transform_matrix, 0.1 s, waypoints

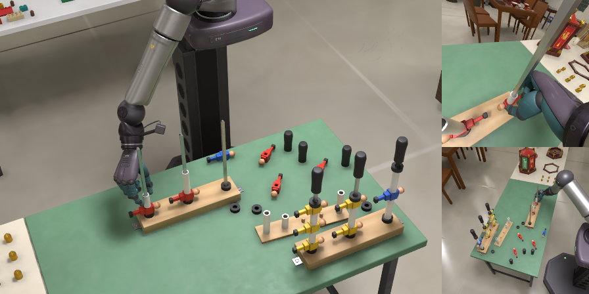R 506 -421 102, 26 22 -94, 64 -77 0, 19, tips 15 23 125, 15 70 125, 7 43 74, -10 41 66, -21 39 59. Base. Camera 1781 -709 1464, -68 28 -68, 41 91 -4
matrix: 0.719 0.643 0.263 0.506 0.605 -0.766 0.220 -0.421 0.342 0.001 -0.940 0.102; gripper: 0.019; thumb: 0.015 0.023 0.125; index: 0.015 0.070 0.125; middle: 0.007 0.043 0.074; ring: -0.010 0.041 0.066; little: -0.021 0.039 0.059
base: 0.000 0.000 0.000

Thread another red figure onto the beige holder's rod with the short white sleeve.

matrix: 0.717 0.647 0.259 0.506 0.606 -0.763 0.225 -0.421 0.343 -0.004 -0.939 0.132; index: 0.015 0.069 0.125
